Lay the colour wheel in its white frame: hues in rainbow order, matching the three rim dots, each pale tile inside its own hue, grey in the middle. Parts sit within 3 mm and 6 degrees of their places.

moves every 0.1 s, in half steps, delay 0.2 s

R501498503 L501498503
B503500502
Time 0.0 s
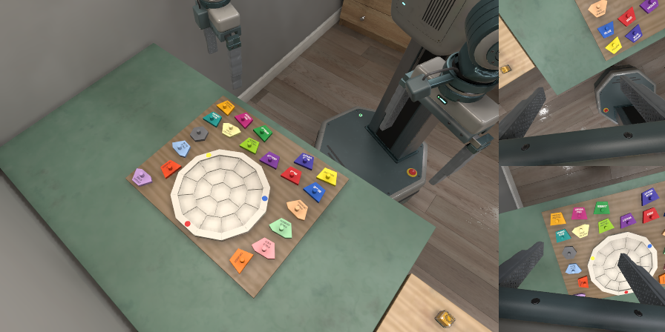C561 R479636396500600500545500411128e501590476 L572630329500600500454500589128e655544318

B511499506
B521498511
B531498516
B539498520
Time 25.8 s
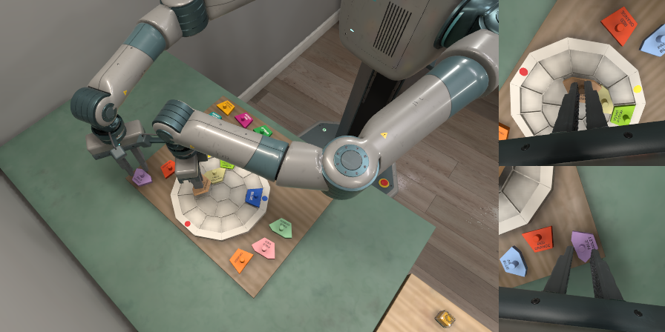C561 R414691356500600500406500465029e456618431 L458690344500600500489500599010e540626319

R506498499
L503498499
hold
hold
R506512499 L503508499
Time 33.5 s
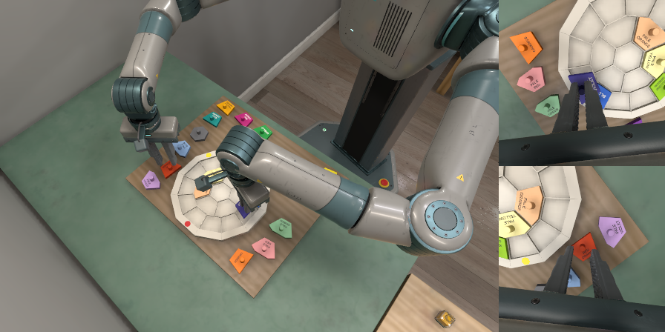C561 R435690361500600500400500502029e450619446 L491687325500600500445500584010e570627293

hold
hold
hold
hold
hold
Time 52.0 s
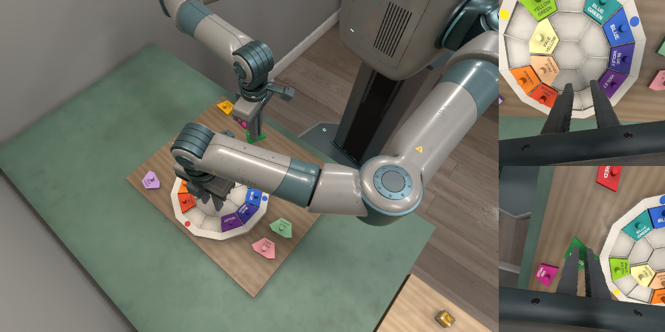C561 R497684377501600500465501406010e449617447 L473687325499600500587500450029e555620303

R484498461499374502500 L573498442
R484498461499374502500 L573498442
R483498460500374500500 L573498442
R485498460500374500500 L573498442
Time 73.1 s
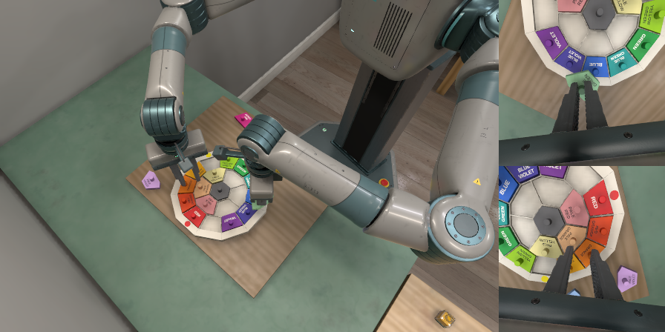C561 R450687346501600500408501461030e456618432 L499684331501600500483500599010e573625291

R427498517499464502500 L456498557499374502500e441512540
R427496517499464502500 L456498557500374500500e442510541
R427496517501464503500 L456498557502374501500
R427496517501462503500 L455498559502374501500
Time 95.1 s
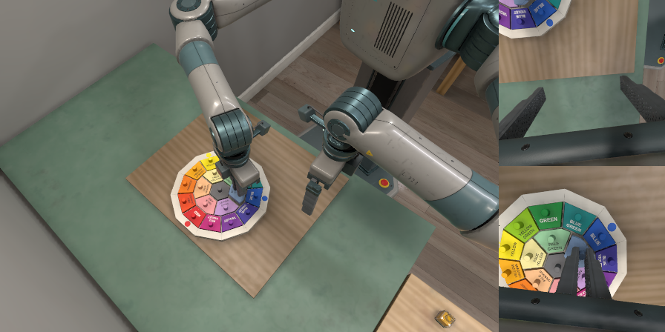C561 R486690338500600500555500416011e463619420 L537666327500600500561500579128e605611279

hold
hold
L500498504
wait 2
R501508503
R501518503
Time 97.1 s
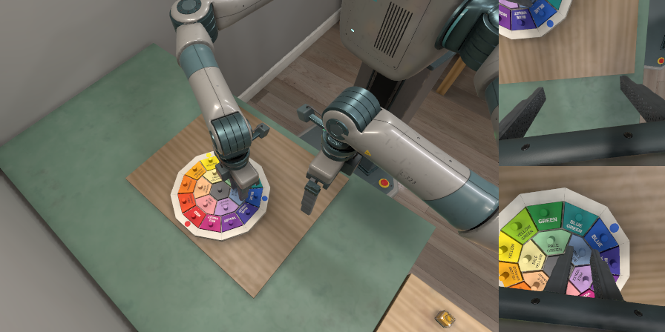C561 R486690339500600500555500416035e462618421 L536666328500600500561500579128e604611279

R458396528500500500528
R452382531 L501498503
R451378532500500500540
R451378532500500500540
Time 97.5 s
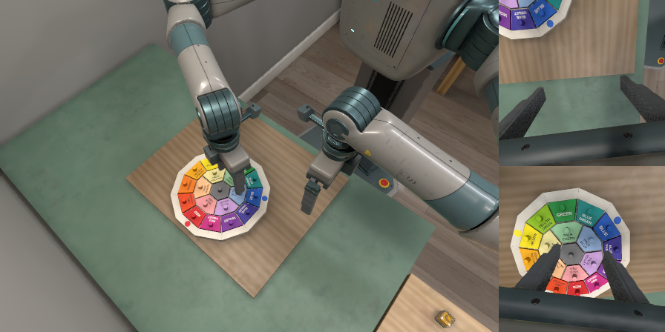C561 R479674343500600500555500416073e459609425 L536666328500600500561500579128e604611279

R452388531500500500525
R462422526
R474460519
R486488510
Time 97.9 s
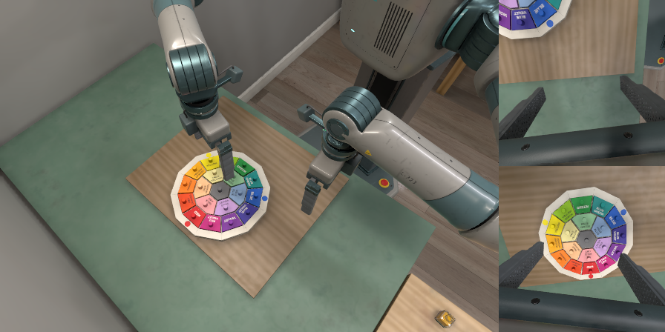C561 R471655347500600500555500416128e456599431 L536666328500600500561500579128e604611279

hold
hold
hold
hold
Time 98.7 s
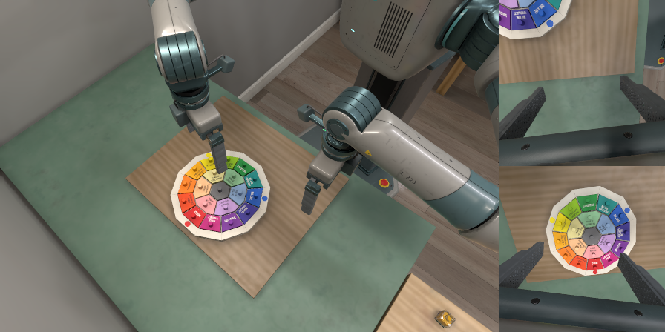C561 R469653348500600500555500416128e456598432 L536666328500600500561500579128e604611279

hold
hold
hold
hold
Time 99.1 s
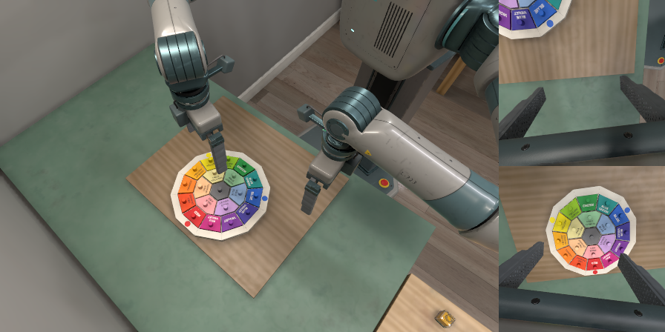C561 R469653348500600500555500416128e456598432 L536666328500600500561500579128e604611279

done
